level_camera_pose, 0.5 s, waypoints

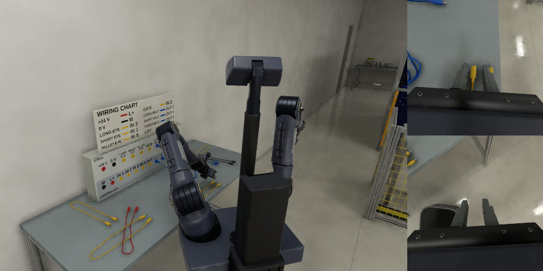R 453 636 1354, -17 93 34, 90 0 44, 26. L 72 830 1418, 42 71 57, 81 0 -59, 26. Base. Camera 890, 1 37 93, 100 -2 0
R613659589483593534590500544026 L518708605542571557581500441026 B500500500

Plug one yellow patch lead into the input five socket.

L519718606542571557580500440026
